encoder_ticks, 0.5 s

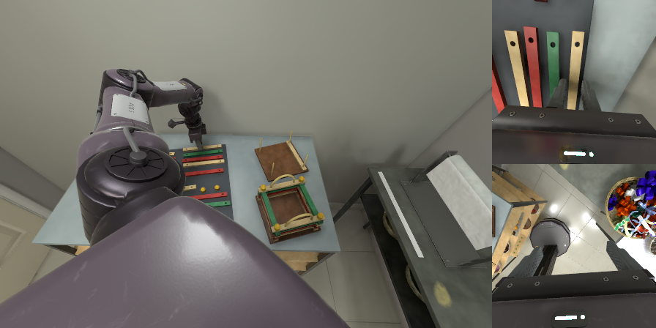R joints 1 137 13 118 -73 47 131, 380 -342 415, 0 0 -100, 0 -100 0, 110. L joints 64 78 -99 51 -58 17 36, 340 681 32, 0 -1 -100, 53 85 0, 26. Torso joints 812. Base. Head 50 52. Camera 102 60 696, 39 47 -79, 77 -64 0
2056,3611,2200,3389,1213,2581,3535,110,2773,2934,916,2630,1388,2242,2462,26,812,0,0,2048,2618,2639

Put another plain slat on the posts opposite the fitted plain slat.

2056,3611,2200,3389,1213,2581,3535,110,2750,2923,916,2621,1414,2249,2476,26,812,0,0,2048,2616,2639
